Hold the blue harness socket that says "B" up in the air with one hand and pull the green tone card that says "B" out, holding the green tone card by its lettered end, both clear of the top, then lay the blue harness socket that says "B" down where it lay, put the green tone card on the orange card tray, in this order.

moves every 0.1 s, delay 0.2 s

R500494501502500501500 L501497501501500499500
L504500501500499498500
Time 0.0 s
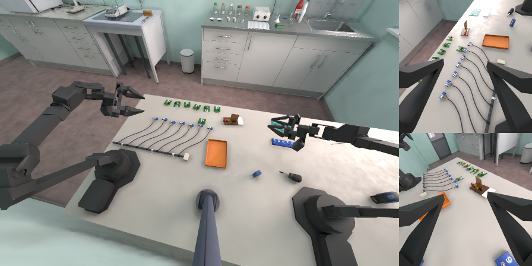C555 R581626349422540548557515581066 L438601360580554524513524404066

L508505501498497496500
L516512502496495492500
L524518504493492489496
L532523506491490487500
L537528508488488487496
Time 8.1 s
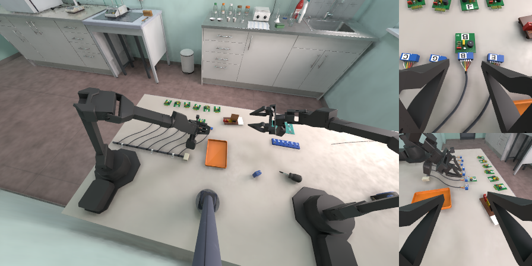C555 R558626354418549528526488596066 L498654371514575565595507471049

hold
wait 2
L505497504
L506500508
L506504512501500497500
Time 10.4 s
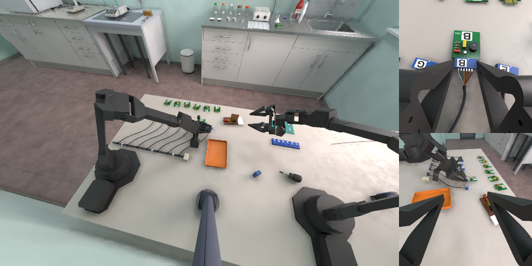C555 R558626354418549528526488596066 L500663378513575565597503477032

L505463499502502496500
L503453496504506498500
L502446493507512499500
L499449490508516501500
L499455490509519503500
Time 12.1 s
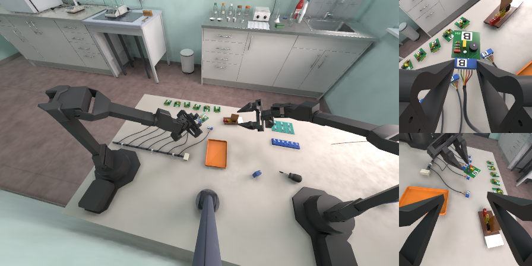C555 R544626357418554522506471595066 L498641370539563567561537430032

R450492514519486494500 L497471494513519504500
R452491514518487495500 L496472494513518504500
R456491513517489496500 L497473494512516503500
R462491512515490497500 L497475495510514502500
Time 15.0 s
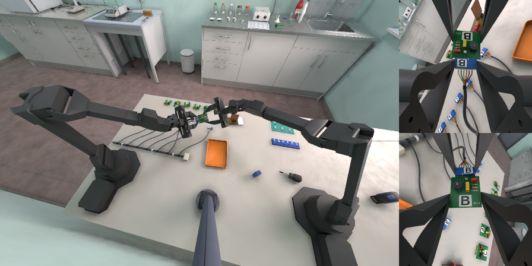C555 R504634367423561520467437570044 L496632365557554562522563425032

R497491501502499501490
hold
hold
hold
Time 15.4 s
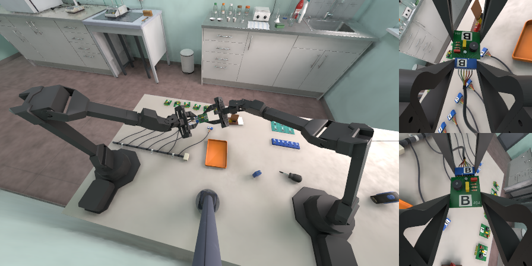C555 R504634367423561519467437570044 L496632365557554562522563425032

R497491501
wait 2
R500489504502500501500 L499487501501500497500
R503487507503501501500 L498489501
R508485511503502501500 L496490501500499498500
R512483516504503501500 L494492501
R517483521504504501500 L493493502500498498500
R522482525505505501500 L491495502500497498500
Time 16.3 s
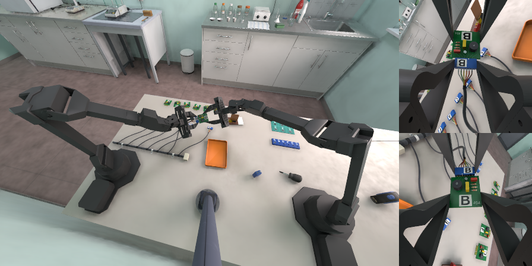C555 R504634367424562519467437570044 L495632365557554562522563425032

R526481530505506501500 L490495503
R530479533505507501500 L489496504500497499500
R524478526505506501500 L492493503500497498500
R515476517505504502500 L493491504
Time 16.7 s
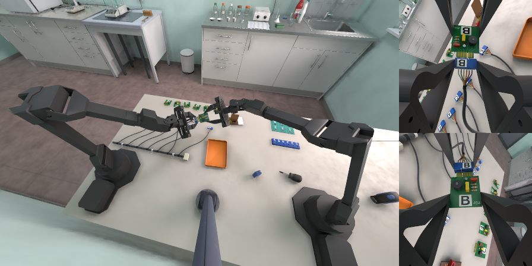C555 R507635370425562521468437570044 L494633365555555562522562425032

R511475512 L494489503
R508474510505503503500
R505474507 L497487502501499497500
hold
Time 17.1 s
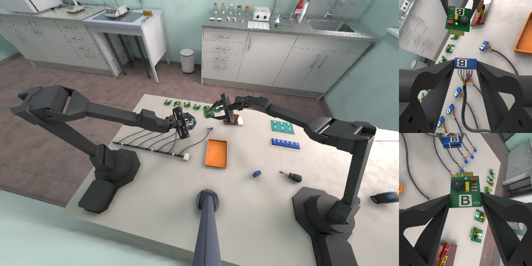C555 R513635376427563526470436571044 L492634365554556563523562425032

hold
hold
R501474495501502503500 L501491501500498497500
R502475487498503504500 L504495501498495496500
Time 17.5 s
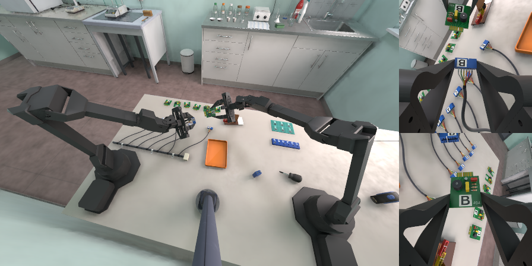C555 R514635378427563527471436571044 L491634365553557563524561425032

R504474476494506505500 L506498503496492495500
R505472467491508506500 L508500504495489494500
R508472460489510506500 L509504507493486493500
R510473455487511506500 L510505508492483492500
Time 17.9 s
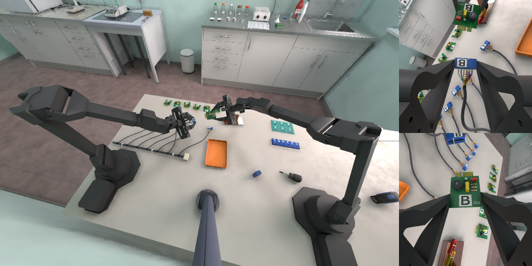C555 R516637374428564526474441577044 L492635366552557564529558424032

R512474453486511507500 L511506509492481491500
R512476451485512507500 L511506509492480491500
R512478450484512507500 L511507508492480491500
R511480449484512506500 L510508508492480492500
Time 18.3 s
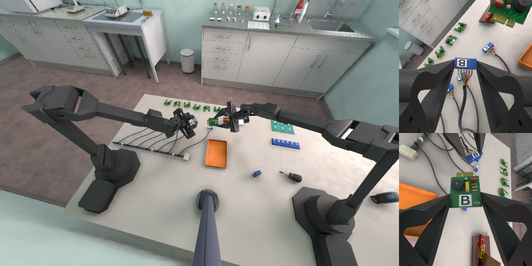C555 R519637360429567522486455588044 L494638368544560567547549426032

R512482449484512506500 L510508508492480492500
R512485449485512505500 L510508508492480491500
R513494452486512503500 L510507507493479491500
R512506456487510501500 L510507507493479491500
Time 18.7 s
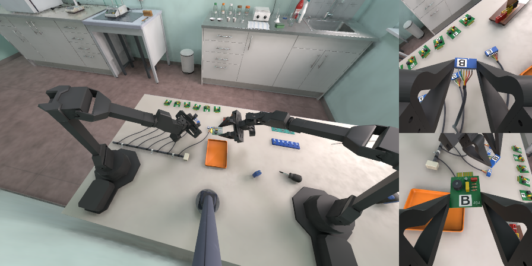C555 R523637345429569517500475597044 L496642370534563570565538434032

R509523467490507497500 L510507508494479491500
R506535477493503494500 L510507509494479491500
R502533488497501494500 L509507509494479491500
R501530495498500495500 L509506510494479491500
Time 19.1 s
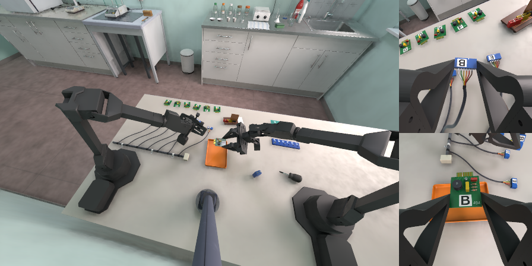C555 R526643332432572514509490599044 L498645373523566571582527449032

R500519498 L508506510494479490500
R499509500 L508507510494478490500
R499503500 L508508510494479490500
L508509509494479491500
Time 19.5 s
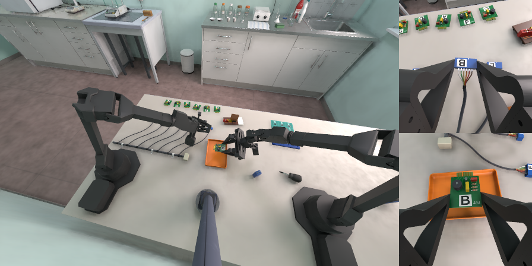C555 R527652330436576512509492599044 L500649375514570570593516467032

L507511509495481492500
L506513509496483492500
L502516508497487494500
L499518507
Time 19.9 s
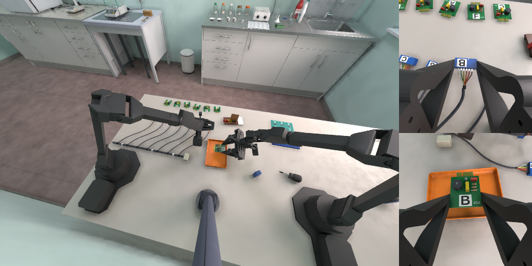C555 R527653330436576512509492599044 L501654377504574567599507487032

L498517507
L499513506
L499508505
L500503504
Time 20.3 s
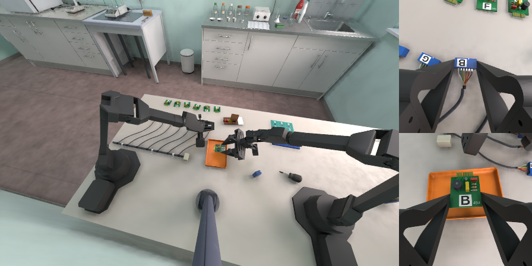C555 R527653330436576512509492599044 L500661378501575566600503495032

hold
hold
L501496503501500499510
L501495503501500498517
L501492503
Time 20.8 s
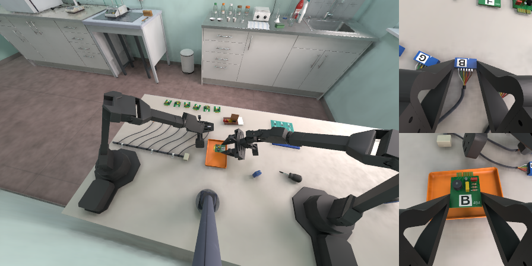C555 R527653330436576512509492599044 L500663379501575566600503495032

R499499500 L502488502
R498502500501500500500 L503477500501500497500
R497506500 L505463497501500496500
R495511500 L505447493503499495500
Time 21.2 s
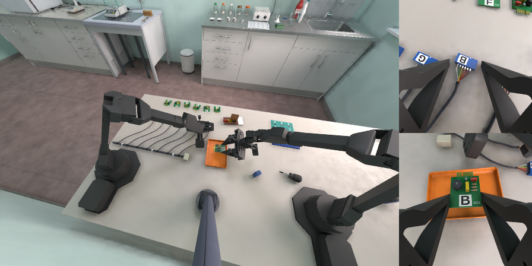C555 R527653330436576512509492599044 L500663379501575566600503495048

R495514500 L506434489505500494510
R494516500 L504430482508500495500
R493516500 L501432475511500496515
R493515500 L500438472513501496500
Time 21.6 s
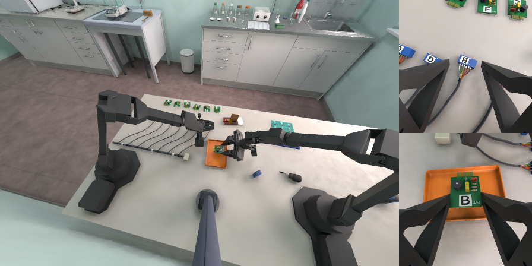C555 R526656330437576512508491599044 L500656377500575567600504495049

R493512500 L499445473512501496500
L499455478510501496500
L500462484508501496500
hold
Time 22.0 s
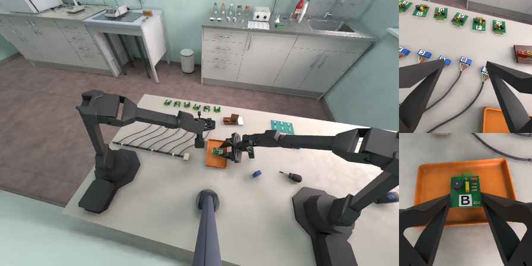C555 R525661330437577512508492599044 L499642369501567574600504495064

L500476495
hold
hold
R496495503501500501510
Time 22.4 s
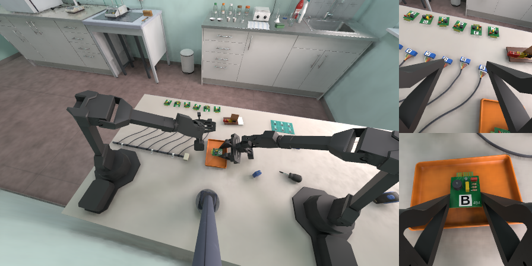C555 R524663329437577512509492599044 L499637365501563578600504495064

R496493503501500501511
R496490503
R496486503502500502500
R496474504503500504500
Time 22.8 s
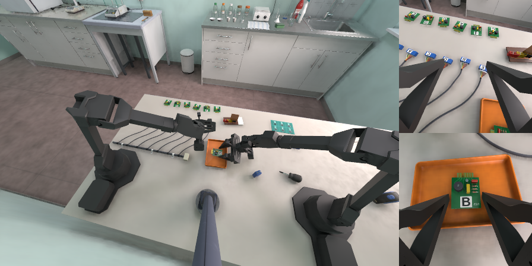C555 R524663329437577511509492599054 L499637365501563578600504495064

R497461505504500505500
R502448504
R508438502504501506506
R513432500504501509500
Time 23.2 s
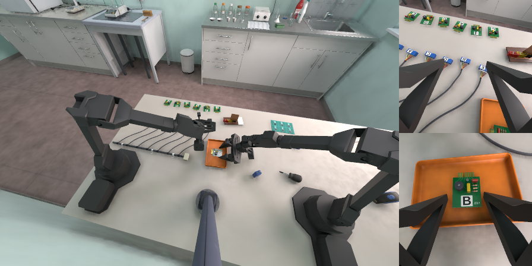C555 R525662329438578511509493599055 L499637365501563578600504495064

R516431498504500511509
R516434498503500512500
R514441499503500511500
R510451499503500510500
